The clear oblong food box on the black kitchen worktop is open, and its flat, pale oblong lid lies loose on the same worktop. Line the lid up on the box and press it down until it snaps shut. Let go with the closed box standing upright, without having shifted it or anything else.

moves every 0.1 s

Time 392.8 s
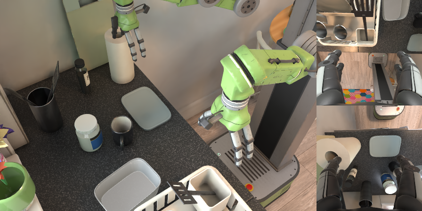C550 R473703487500600500555500417126t518426647i518574647m482574647r482426647e543663513 L543685373500600500445500583126t518574647i518426647m482426647r482574647e602650416

R502499501 L502499501
Lt500502499i500498499m500498499r500502499
R501499500 Lt500510495i500490495m500490495r500510495
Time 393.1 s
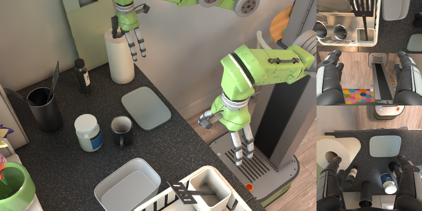C550 R473703487500600500555500417126t518426647i518574647m482574647r482426647e543663513 L543685373500600500445500583126t518575646i518425646m482425646r482575646e602650416

R501499500 Lt500519488i500480489m500480489r500520489
Lt500523483i500475484m500475484r500525484
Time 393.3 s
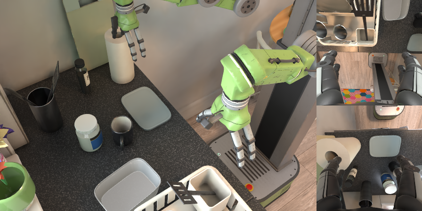C550 R473703487500600500555500417126t518426647i518574647m482574647r482426647e542663513 L543685373500600500445500583126t518587639i518413640m482413640r482587640e602650416

Lt500518485i500480486m500480486r500520486
hold
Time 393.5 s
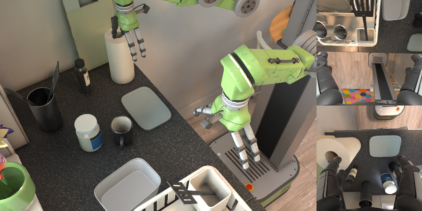C550 R473703487500600500555500417126t518426647i518574647m482574647r482426647e543663513 L543685373500600500445500583126t518599629i518401631m482401631r482599631e602650416

hold
hold
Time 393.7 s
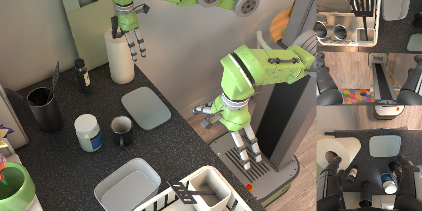C550 R473703487500600500555500417126t518426647i518574647m482574647r482426647e543663513 L543685373500600500445500583126t518601627i518398629m482398629r482602629e602650416

R503500501 L500500502500499500500
R510504500 L496503509500495500500t500494505i500507504m500507504r500493504
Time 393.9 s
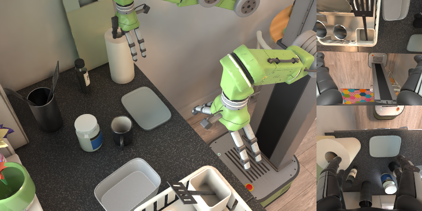C550 R473703487500600500555500417126t518426647i518574647m482574647r482426647e543663513 L543685373500600500443500582126t518601627i518398629m482398629r482602629e602650416

R519508499e512515501 L491506519500490500500t500488510i500513508m500513508r500487508e496503502
R527513501 L485509530500484500500t500488510r500488508
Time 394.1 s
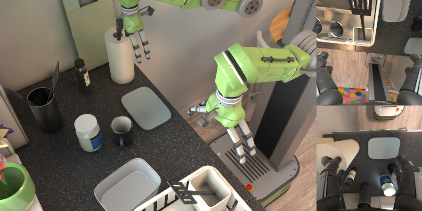C550 R478706487500600500555500417126t518426647i518574647m482574647r482426647e546666513 L540687378500600500436500577126t518593634i518406634m482406634r482594634e601651417

R532518504 L480511537500480500500t500494505i500505503m500505503r500495503
R534522509 L478512540500478500500t500496503i500504503m500504503r500497502
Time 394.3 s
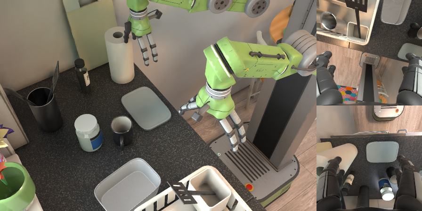C550 R485710488499600500555501417126t518426647i518574647m482574647r482423646e552671515 L535690387500600500424500565126t518589637i518410636m482410636r482590636e599654421

R534525514 L478513542500477501500t500499500i500504502m500504502r500495502
R532532519 L477514542500477501500t500494503i500511506m500511506r500488506
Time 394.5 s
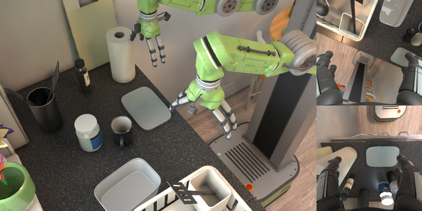C550 R492714491497600502556503417126t518426647i518574647m482574647r482409638e559676518 L530693396500600500414500550126t518588638i518412638m482412638r482588638e596658425

R528535524r500514507 L476515542500477500500t500499501i500503502m500503502r500497502
R523533529r500526513e511516509 L474514542500477500500t500495503i500508504m500508504r500493504e485511516
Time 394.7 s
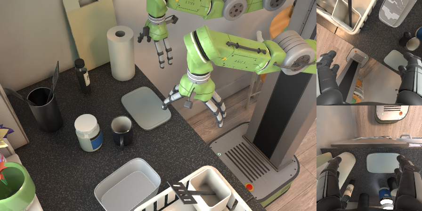C550 R498721496497600502556503417126t518426647i518574647m482574647r482420644e566683521 L525696405500600500406500534126t518586639i518416640m482416640r482583640e593661428

R518531534r500515507e507508509 L474514542500477500500t500502499i500496498m500496498r500505498e486508517
R516523537r500503501 L476513541500477501500e486507517
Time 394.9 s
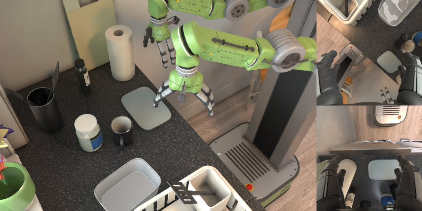C550 R501728504500600501555500417126t518426647i518574647m482574647r482429648e571686524 L518700414501600500402501517126t518585639i518417640m482417640r482584640e589662432

R515519539r500497499e512509508 L478513541500477501500t500503499e485507517
R512513537 L480512541500477501500r500502499e484505517
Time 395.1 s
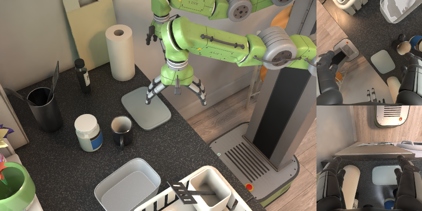C550 R503731513500600500555500417126t518426647i518574647m482574647r482427647e576689527 L513703423501600500400501500126t518587638i518413639m482413639r482587639e586664436

R509509533e505502504 L479512540500477502500e484504517
R505507525e503500503 L478514539500476501500e482505517
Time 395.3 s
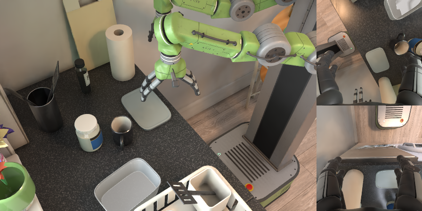C550 R505733520500600499555499417126t518426647i518574647m482574647r482426647e579690529 L508706432501600500402501482126t518587639i518413638m482413638r482587639e582664440

R502504518e501499502 L476513540500476501500e480506518
R501503510 L477513539500478501500
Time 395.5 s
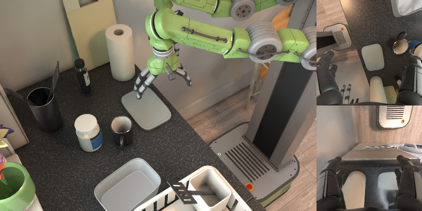C550 R505734523500600499555499417126t518426647i518574647m482574647r482426647e580690530 L502709441501600499407501464126t518587639i518413638m482413638r482587639e578665444

L479512535500480502500
L485509528501483502500
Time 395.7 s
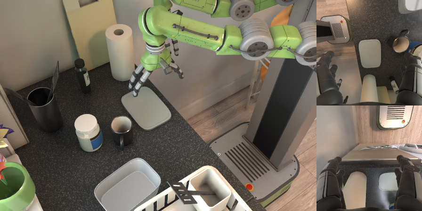C550 R505735524500600500555500417126t518426647i518574647m482574647r482426647e580690530 L497712449501600499413501451126t518587639i518413638m482413638r482587639e573666448

Re496516500 L491505519501488502500
L497501509e496498504
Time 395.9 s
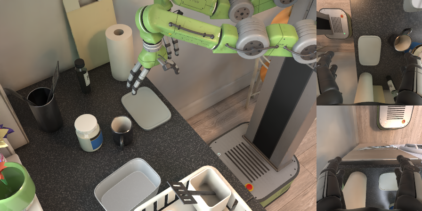C550 R505735524500600500555500417126t518426647i518574647m482574647r482426647e579693530 L496713452500600500417500445126t518587639i518413638m482413638r482587639e571667450

L500499502500499501500
hold
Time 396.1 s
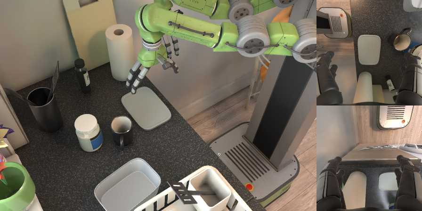C550 R505734523500600500555500417126t518426647i518574647m482574647r482426647e579693530 L495713453500600500417500445126t518587639i518413638m482413638r482587639e571665451

hold
L502499499
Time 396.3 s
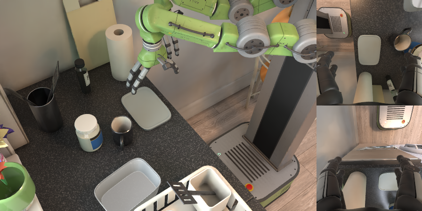C550 R505734523500600500555500417126t518426647i518574647m482574647r482426647e579694530 L495713452500600500417500445126t518587639i518413638m482413638r482587639e571665451

hold
R502499500
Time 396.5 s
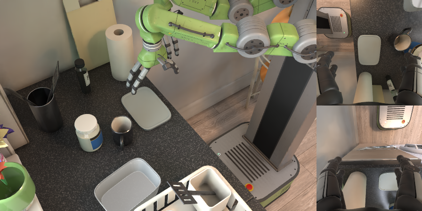C550 R505734523500600500555500417126t518426647i518574647m482574647r482426647e579694530 L495713452500600500417500445126t518587639i518413638m482413638r482587639e571666451

R503498500
hold
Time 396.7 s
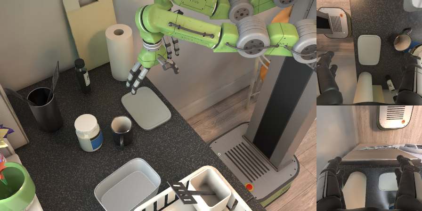C550 R505734523500600500555500417126t518426647i518574647m482574647r482426647e579693530 L495713452500600500417500445126t518587639i518413638m482413638r482587639e572666451

hold
hold
R501501500 L502501500
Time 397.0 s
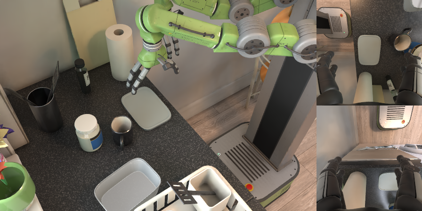C550 R505734523500600500555500417126t518426647i518574647m482574647r482426647e579693530 L495713452500600500417500445126t518587639i518413638m482413638r482587639e572666451

R501507500e499508500 L502506500e498506499
R502514499e499515500 L502514500e498514499
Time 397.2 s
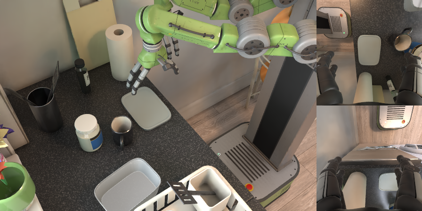C550 R505736523500600500555500417126t518426647i518574647m482574647r482426647e579695530 L495714452500600500417500445126t518587639i518413638m482413638r482587639e571667451

R502520499e499521500 L502520499e499519499
R501524500e499524500 L501524499e499522499
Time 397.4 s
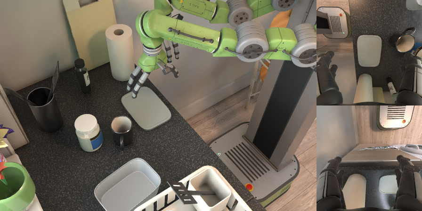C550 R505740523500600500555500417126t518426647i518574647m482574647r482426647e579699530 L495719452500600500417500445126t518587639i518413638m482413638r482587639e572671451

R501524500e499524500 L502524499e499523499
R502522499e499523500 L502521500e499522500
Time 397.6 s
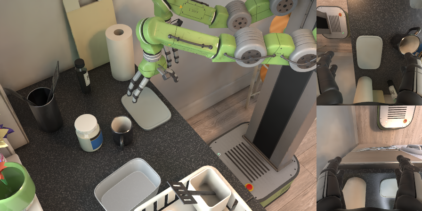C550 R505746523500600500555500417126t518426647i518574647m482574647r482426647e579705530 L495725452500600500417500445126t518587639i518413638m482413638r482587639e572677451

R502520499e499522500 L502521500e499521500
R502520500e499521500 L502520500e499520500
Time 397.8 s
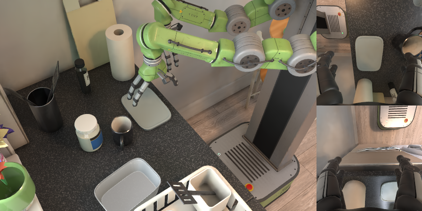C550 R505751523500600500555500417126t518426647i518574647m482574647r482426647e579710530 L495730452500600500417500445126t518587639i518413638m482413638r482587639e572682451

R501519500e499520500 L502519500e499519499
R501518500e499520500 L502518500e499519499
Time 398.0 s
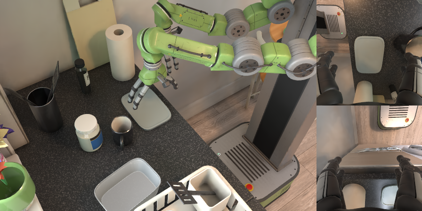C550 R505755523500600500555500417126t518426647i518574647m482574647r482426647e579714530 L495734452500600500417500445126t518587639i518413638m482413638r482587639e572686451

R501517500e499519500 L502518499e499519499
R502514500e499517500 L502514499e498516499
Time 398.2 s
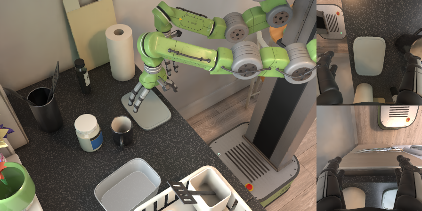C550 R505760523500600500555500417126t518426647i518574647m482574647r482426647e579718530 L495738452500600500417500445126t518587639i518413638m482413638r482587639e572690451

R502508499e499511500 L502507500e498510500
L502501500
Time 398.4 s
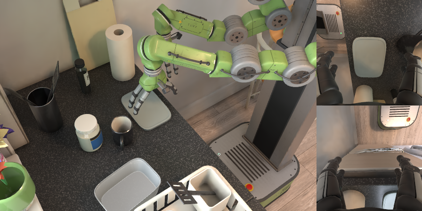C550 R505762523500600500555500417126t518426647i518574647m482574647r482426647e579721530 L495740452500600500417500445126t518587639i518413638m482413638r482587639e571693451

hold
hold
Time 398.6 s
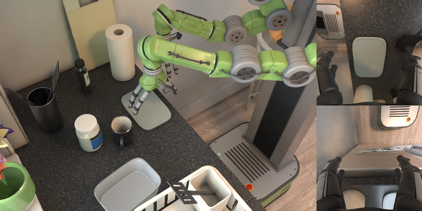C550 R505762523500600500555500417126t518426647i518574647m482574647r482426647e579721530 L495740452500600500417500445126t518587639i518413638m482413638r482587639e571693451

hold
L502502500
